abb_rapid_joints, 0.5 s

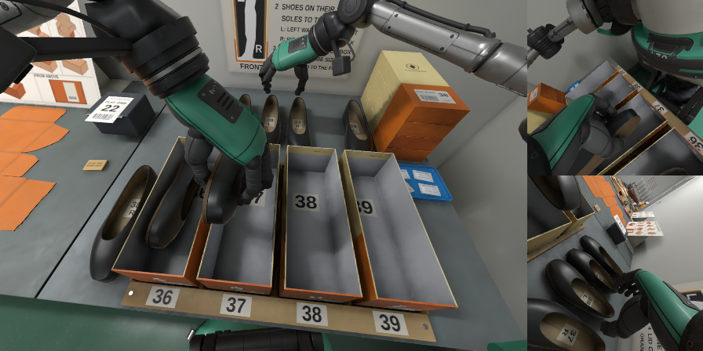R joints 102 40 -85 78 105 -53 -52, 662 -100 130, 34 -1 -94, 18 98 6, 63, tips 15 8 125, 21 85 126, 4 85 125, -13 86 121, -28 88 109. L joints 103 42 -71 123 117 -82 -22, 322 29 182, -5 18 -98, 30 94 15, 30, tips 16 -25 124, 21 -69 125, 4 -70 125, -12 -68 122, -28 -65 110. Torso joints 173. Base. Head -5 41. Camera 175 -6 407, 60 -6 -80, -8 -100 2
T_ROB_R: MoveAbsJ [102.4,39.6,-85.3,78.1,105.0,-52.9,-52.0], vmax, fine, tool0;
T_ROB_R: g_MoveTo 62.9;
T_ROB_R: Set_thumb [14.8,7.6,124.5];
T_ROB_R: Set_index [21.5,85.5,125.6];
T_ROB_R: Set_middle [4.1,85.4,125.4];
T_ROB_R: Set_ring [-12.7,86.1,121.4];
T_ROB_R: Set_little [-27.6,88.4,109.0];
T_ROB_L: MoveAbsJ [102.9,41.9,-71.4,122.8,117.1,-82.0,-22.0], vmax, fine, tool0;
T_ROB_L: g_MoveTo 29.6;
T_ROB_L: Set_thumb [16.2,-24.6,124.0];
T_ROB_L: Set_index [20.9,-68.5,125.3];
T_ROB_L: Set_middle [4.2,-69.8,125.1];
T_ROB_L: Set_ring [-12.4,-67.6,121.7];
T_ROB_L: Set_little [-27.7,-64.8,109.5];
Set_torso [173.3];
Set_base [0.0,0.0,0.0];
Set_head [-4.6,40.7];

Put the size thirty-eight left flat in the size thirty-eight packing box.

T_ROB_R: MoveAbsJ [98.5,30.2,-86.8,68.5,101.2,-50.6,-53.8], vmax, fine, tool0;
T_ROB_R: Set_thumb [14.6,6.9,124.5];
T_ROB_R: Set_index [21.4,85.6,125.6];
T_ROB_R: Set_middle [4.2,85.6,125.4];
T_ROB_R: Set_ring [-12.7,86.2,121.4];
T_ROB_L: MoveAbsJ [103.1,41.6,-71.6,122.9,117.1,-82.8,-21.6], vmax, fine, tool0;
T_ROB_L: g_MoveTo 14.5;
T_ROB_L: Set_thumb [15.2,-57.6,112.0];
T_ROB_L: Set_index [20.1,-47.4,118.3];
T_ROB_L: Set_middle [4.3,-59.8,122.1];
T_ROB_L: Set_ring [-11.4,-62.7,119.7];
T_ROB_L: Set_little [-27.7,-64.6,109.5];
Set_base [0.1,0.0,0.0];
